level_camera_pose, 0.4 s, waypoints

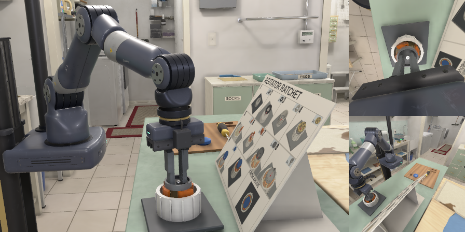R -3 299 694, 1 100 0, 93 -1 38, 16. Base. Camera 1269, -1 23 97, 100 3 0
R499575423501600500593499538016 B500500500

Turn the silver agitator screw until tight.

R499575423501600501592499539000
